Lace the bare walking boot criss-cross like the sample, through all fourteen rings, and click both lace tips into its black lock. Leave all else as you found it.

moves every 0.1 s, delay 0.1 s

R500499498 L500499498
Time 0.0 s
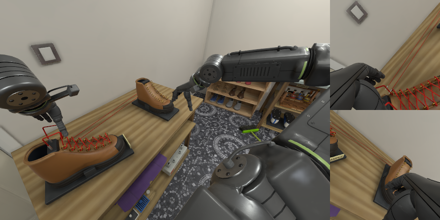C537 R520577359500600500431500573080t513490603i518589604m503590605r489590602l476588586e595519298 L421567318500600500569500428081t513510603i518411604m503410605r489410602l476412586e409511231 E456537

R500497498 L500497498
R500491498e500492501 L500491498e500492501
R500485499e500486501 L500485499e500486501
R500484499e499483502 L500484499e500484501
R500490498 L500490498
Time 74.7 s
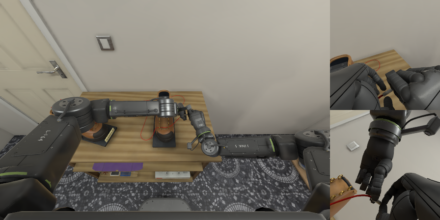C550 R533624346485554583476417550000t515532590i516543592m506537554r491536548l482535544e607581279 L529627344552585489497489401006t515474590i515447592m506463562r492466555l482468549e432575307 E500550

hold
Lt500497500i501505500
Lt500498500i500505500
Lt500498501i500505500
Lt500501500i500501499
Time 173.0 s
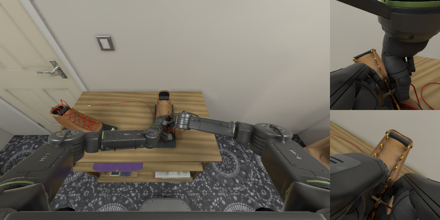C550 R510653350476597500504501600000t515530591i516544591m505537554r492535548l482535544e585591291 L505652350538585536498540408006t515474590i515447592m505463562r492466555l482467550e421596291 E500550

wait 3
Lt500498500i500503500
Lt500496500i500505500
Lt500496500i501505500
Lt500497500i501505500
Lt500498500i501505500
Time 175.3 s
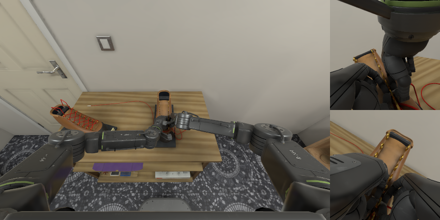C550 R510653350476597500504501600000t515530591i516544591m505537555r492535548l482535544e585591291 L505652350538585537498540409000t515468591i517456592m505463555r492466550l482467545e421597291 E500550

Rt500497500i499508500m500499504l500499503
Rt500497500m500500503
Ri499504501l500500501
Rt500499500l500499502 Lr499499499
Rt500501500l500500501
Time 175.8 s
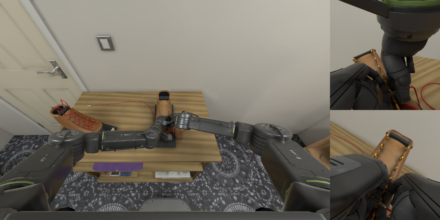C550 R510653350476597500504501600006t514525590i515552591m505536562r492534555l482533548e585591292 L505652350538585537498540409000t515468591i517456592m505463554r492465549l482466544e421597291 E500550

Rt500501500l500500501
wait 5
L500500500
Ri499501501
hold
L500499499
hold
R500499499
R501497499 L498499499499499502500
R503494499i500501501 L496498498498498504500
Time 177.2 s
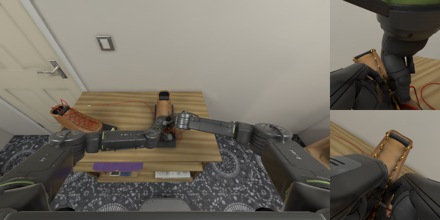C550 R510653350476597500504501600006t515526590i515553592m505536562r492534555l482533550e585591292 L506652350538585537498540409000t515468591i517456592m505463554r491465548l482466544e421597291 E500550

R505490500497500500500i500499500 L494497498497497506500e501492507
R507488501494500500500i500499499e504486507 L493497497496496507500e501491508
R508487504489500500500 L492497497496496508500
R507488505486500500500 L491497497497497507500
R505489504487500500500 L491497498498498505500
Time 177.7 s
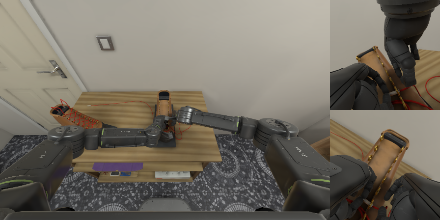C550 R513649351476597492504509599006t515526590i515553592m505536562r492534555l482533550e587587293 L502651350528590534499536407000t515468591i517456592m505463554r491465548l482466544e421594293 E500550

R503492503490500500500 L491497499
R502495501 L493497499
R501497500497500500500 L495497499
hold
hold
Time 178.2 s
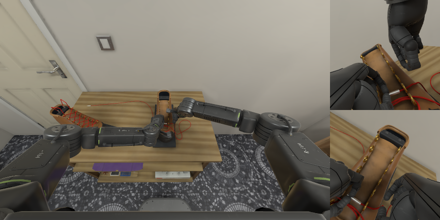C550 R514646351476595480504521598006t515526590i515553592m505536562r492534555l482533550e586583296 L499650349525591533499534406000t515468591i517456592m505463554r491465548l482466544e419592294 E500550

hold
R502498498 L497499498500500498500
R504495498500500501500 L495498497500499496500
R505493498500500502500 L493497496501499496500
R506492498500500503500 L493496496501499497500
R507492498501500503500 L492495497501499500500
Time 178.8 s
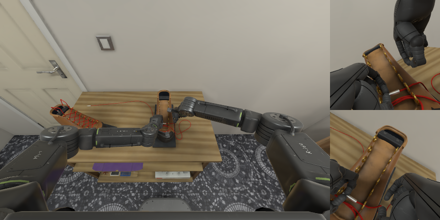C550 R515645351475595480503522598006t515526590i515553592m505536562r492534555l482533550e588582295 L498649349527590533501534406000t515468591i517456592m505463554r491465548l482466544e417592292 E500550

R508490498501499504500 L493494497500499504500
R508489498500499504500 L494492498500498508500e501491507
R509488498500499504500 L495491498499498511500
R508486498499498505500 L495489498499498514500
R508485499500498505500 L494486498498498516500
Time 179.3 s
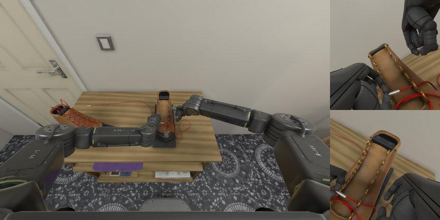C550 R518641351470593480501521598006t515526590i515553592m505536562r492534555l482533550e593580293 L494647348520592534501535406000t515468591i517456592m505463554r491465548l482466544e416590293 E500550

R507483500499497506500 L492482499498499518500
R506482501499496506500 L489479501498500518500
R505481502499495507500 L484474504499504517500e496476510
R505479502499494508500 L478470507500507515500e486470507
R504478502499493508500 L470465509502512512500e472466499
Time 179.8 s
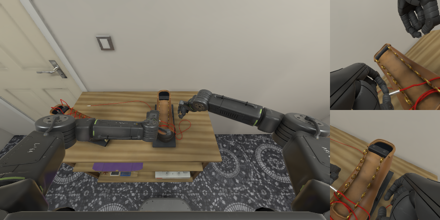C550 R521633351462590477494522597006t515526590i515553592m505536562r492534555l482533550e598577290 L489639349496595532492532406000t515468591i517456592m505463554r491465548l482466544e417583298 E500550

R504478502499492508500 L464461511504515509500e461464490
R502477503499492509500 L460457513506517506500e454464481
R502477503498492509500 L458455514508518503500e453465474
R501477503498492509500 L457454514510517502500e454468468
R500478503499492509500 L457453513511517501500e458471464
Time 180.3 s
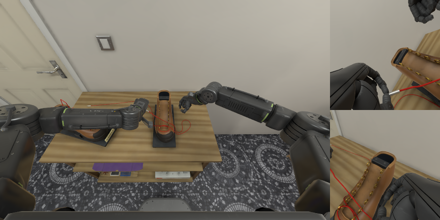C550 R523624353454584471480522595006t515526590i515553592m505536562r492534555l482533550e601574289 L474622355492591541467536413000t515468591i517456592m505463554r491465548l482466544e400567293 E500550

R498479503499492509500 L457453513510515501500e464473464
R495481503499492509500 L456453513509512500500e469476464
R493482503498492509500 L455454512507508500500e475477467
R491483503498493510500 L454454511504505500500e479476470
R489484503498493510500e492502504 L454454510502503500500e484475473
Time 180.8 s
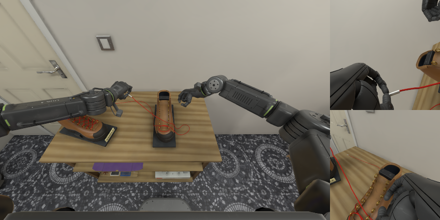C550 R521614354447576463465520592006t515526590i515553592m505536562r492534555l482533550e600574290 L455600362501584554449547428000t515468591i517456592m505463554r491465548l482466544e384555277 E500550

R486485502499493510500 L454454509e488474475
R485487502499493510500 L454455509
R484487502499493510500 L454454509
R484487502498493510500 L454454509
R483487502498493510500 L454454509e497482486
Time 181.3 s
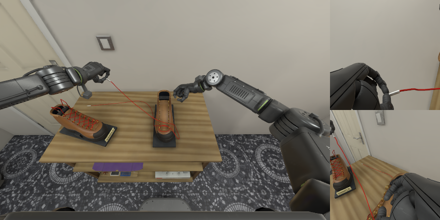C550 R515608356440567455453516587006t515526590i515553592m505536562r492534555l482533550e595576293 L434580367502583556447548430000t515468591i517456592m505463554r491465548l482466544e378544265 E500550

R482487502499494510500 L454453509e498489490
R482488502499494510500 L454454509
R483488501499494510500 L455454509
R483488501498493510500 L455454509
R484489501498494509500 L456454509
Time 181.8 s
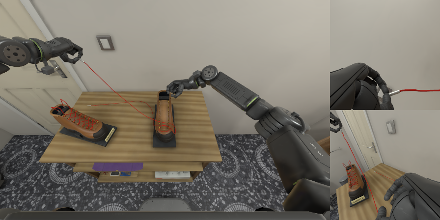C550 R507602357436556447442509581006t515526590i515553592m505536562r492534555l482533550e587578297 L412560372502583556448548430000t515468591i517456592m505463554r491465548l482466544e377539261 E500550

R485489502499494508500 L456454508
R487490501499495508500 L456454508
R488490501499495507500 L456455508
R491493500499496506500 L460459508e516482524
R493494500500497505500 L466464507
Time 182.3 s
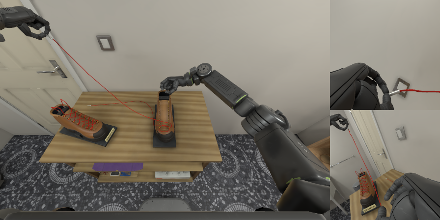C550 R500597358435547440434503575006t515526590i515553592m505536562r492534555l482533550e579580300 L392540377503583555447548430000t515468591i517456592m505463554r491465548l482466544e380535266 E500550

R496495500500498503500 L475472505
R497496499500499503500 L484481502
R498497499 L493490500
hold
hold
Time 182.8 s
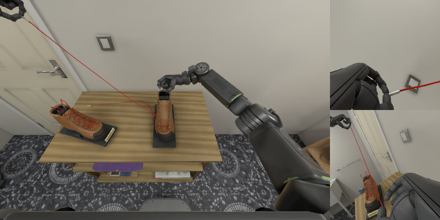C550 R497595358434543438431500573006t515526590i515553592m505536562r492534555l482533550e575580301 L380528379503583556447549430000t515468591i517456592m505463554r491465548l482466544e386529273 E500550

hold
hold
hold
R502499498
R503499498 L503499497
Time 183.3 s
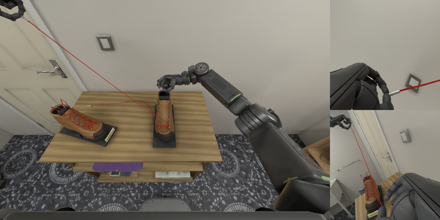C550 R497595359434543438431500573006t515526590i515553592m505536562r492534555l482533550e574580302 L380528379502583556448548430000t515468591i517456592m505463554r491465548l482466544e386529274 E500550

hold
R502499498500499500500
hold
hold
hold
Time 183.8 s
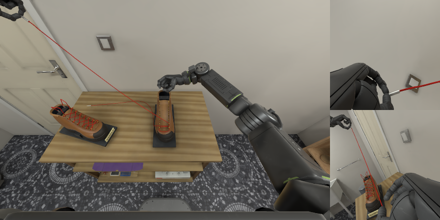C550 R498595358435543437431500572006t515526590i515553592m505536562r492534555l482533550e574580302 L381528379502583556448548430000t515468591i517456592m505463554r491465548l482466544e386529273 E500550

hold
hold
hold
hold
hold
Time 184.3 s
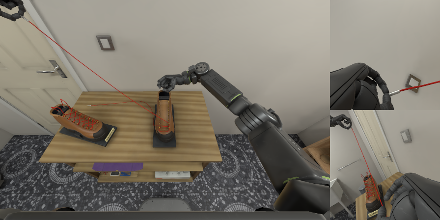C550 R498595358435543437431500572006t515526590i515553592m505536562r492534555l482533550e574580302 L381528379502583556448548430000t515468591i517456592m505463554r491465548l482466544e386529273 E500550

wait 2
L513504496501500503500
L526510493502501506500
L540516489502502509500
L549519487503502510500
L555523486503502512500e490504481
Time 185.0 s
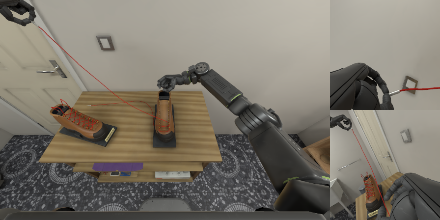C550 R498595358435543437431500572006t515526590i515553592m505536562r492534555l482533550e575580302 L390533377496582557443546431000t515468591i517456592m505463554r491465548l482466544e382531268 E500550

L557525486504502512500e493501485
L558526486504503513500e497497491
L559526486503503513500e499498496
L559526486503503513500e502496502
L559526485503503512500
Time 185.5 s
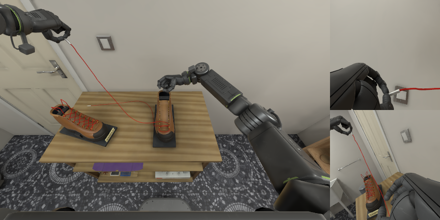C550 R498595358435543437431500572006t515526590i515553592m505536562r492534555l482533550e574580302 L414544372482576562433537436000t515468591i517456592m505463554r491465548l482466544e379532261 E500550

L557526485504503511500
L556527485504503510500
L554529485504502506500
L551533484504502502500
L548535482504502497500
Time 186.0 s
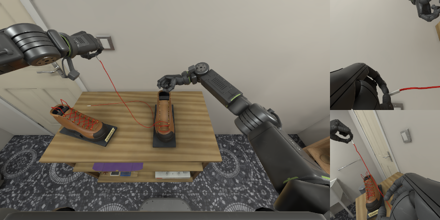C550 R497595358435543437431500572006t515526590i515553592m505536562r492534555l482533550e574580302 L438557365474569567426530440000t515468591i517456592m505463554r491465548l482466544e381532266 E500550

L546538481505503493500
L544538480505503491500e507519520
R499500498 L544539480505503490500
R492503495 L544539480504503490500
R482507492 L544539481504503490500
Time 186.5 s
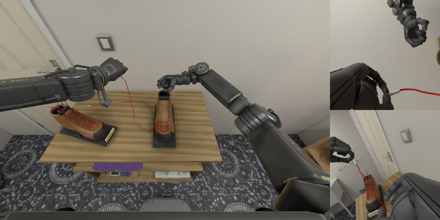C550 R497595358435543437431500572006t515526590i515553592m505536562r492534555l482533550e574580302 L458574357483566573428542445000t515468591i517456592m505463554r491465548l482466544e384539275 E500550

R473511488 L540536482504503490500
R468513486 L534531484504503491500
R470513485 L525523488503502494500
R476511486e491506499 L517516491502501496500e510513512
R484507488 L510508495
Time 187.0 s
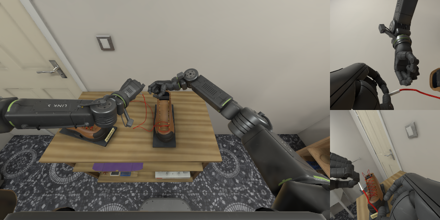C550 R485600354435543437431500572006t515526590i515553592m505536562r492534555l482533550e570584301 L474589350494564577432554450000t515468591i517456592m505463554r491465548l482466544e390552284 E500550

R492505492
R497502495
hold
hold
hold
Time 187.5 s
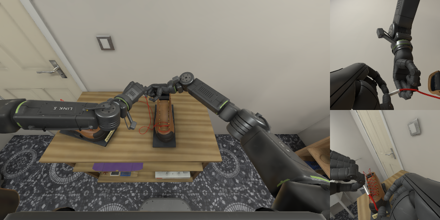C550 R481602351435543437431500572006t515526590i515553592m505536562r492534555l482533550e569585301 L476590350495564577433555450000t515468591i517456592m505463554r491465548l482466544e391553286 E500550

hold
hold
L500499499
L499499500
hold
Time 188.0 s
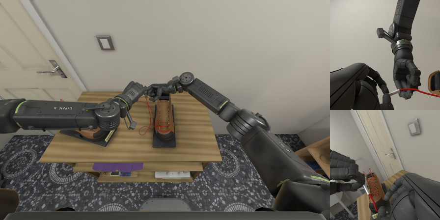C550 R481602351435543437431500572006t515526590i515553592m505536562r492534555l482533550e569585301 L475590350495564577433555450000t515468591i517456592m505463554r491465548l482466544e391553286 E500550

hold
hold
hold
hold
hold
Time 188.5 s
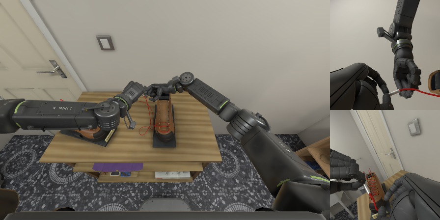C550 R481602351435543437431500572006t515526590i515553592m505536562r492534555l482533550e569585301 L475590350495564577433555450000t515468591i517456592m505463554r491465548l482466544e391553286 E500550

hold
hold
hold
hold
R500500496
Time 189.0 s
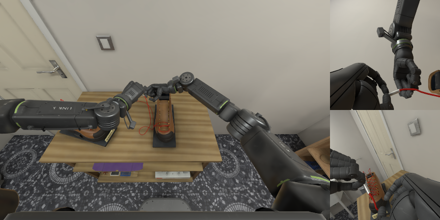C550 R481602351435543437431500572006t515526590i515553592m505536562r492534555l482533550e569585301 L475590350495564577433555450000t515468591i517456592m505463554r491465548l482466544e391553286 E500550

R498501494
R497503492
R497503491
R498502492
R499501494
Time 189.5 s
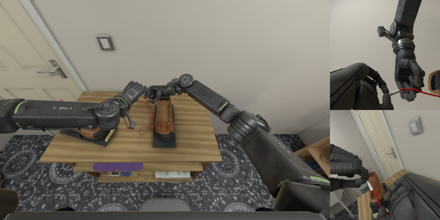C550 R480604349435543437431500572006t515526590i515553592m505536562r492534555l482533550e570586300 L475590350495564577433555450000t515468591i517456592m505463554r491465548l482466544e391553286 E500550

R500501496
hold
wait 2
Rt500502500i500497500
Rt500504500i501495500
hold
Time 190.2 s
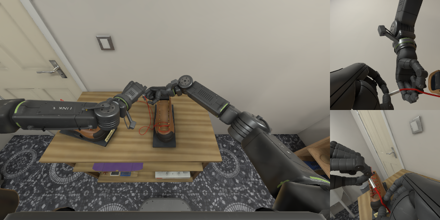C550 R480604348435543437431500572005t515526590i515553592m505536562r492534555l482533550e570587300 L475590350495564577433555450000t515468591i517456592m505463554r491465548l482466544e391553286 E500550

Rt500503500i501495500
Rt500502500i500495500
Rt500503500i500495500
Rt500503500i500496500
Rt500504500i501495499
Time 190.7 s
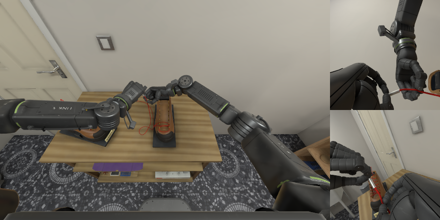C550 R480604348435543437431500572000t515531591i516545592m505536562r492534555l482533550e570587300 L475590350495564577433555450000t515468591i517456592m505463554r491465548l482466544e391553286 E500550

Rt500505499i501495498
Rt500505499i501495498
Rt500503498i500496498
Rt500505497i501494496m500500498r500500498l500500498
Rm500500497
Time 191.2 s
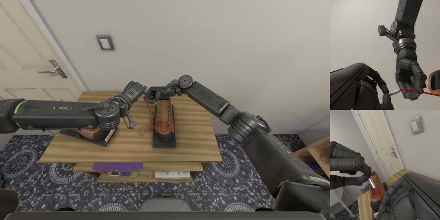C550 R480604348435543437431500572000t515532592i516544593m505536562r492534555l482533550e570587300 L475590350495564577433555450000t515468591i517456592m505463554r491465548l482466544e391553286 E500550

Rr500500497l501500498
Rm500500497l501501498
Rr500500498
Rm500500497r500500498l500500498
Rr500500498l500500498
Rm500500498r500500498 Lt500497498i500504498
Rm500501498 Lt500499499i500501499
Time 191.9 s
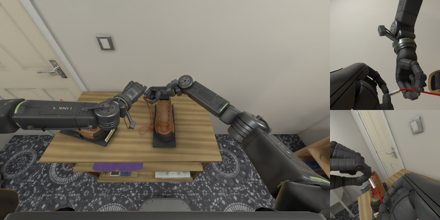C550 R480604348435543437431500572000t515532591i516544593m505536556r492534551l482534545e570587300 L475590350495564577433555450000t515468591i517456592m505463554r491465548l482466544e391553286 E500550

Rr499501499l500501499 Lt500501500i500499500
Rr499501499 Lt500501500i500498500
Lt500503500i500498500
Rr500501499 Lt500506500i499492500m500500503r500501502l500501502
Li499492500m500500505r500501504l500501503
